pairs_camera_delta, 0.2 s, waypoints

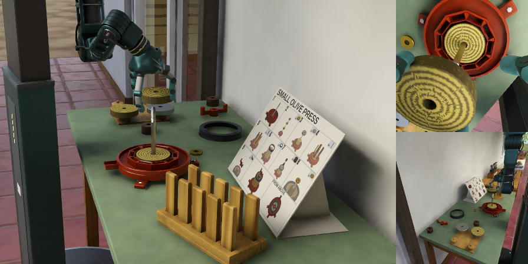R -140 -97 1645, 4 86 50, -98 13 -14, 106, tips 0 -66 152, 48 28 152, -54 31 152. Base. Camera 723, 3 -94 -35

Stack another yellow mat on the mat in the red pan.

position x=-5 y=+2 z=-6 rotation rx=+0.2 ry=+1.3 rz=+0.5 grip=-15 thumb thumb_x=+0 thumb_y=+4 thumb_z=+0 index index_x=+0 index_y=+0 index_z=+0 middle middle_x=+4 middle_y=-3 middle_z=+0 | base forward=+0 left=+0 turn_left=+0.0
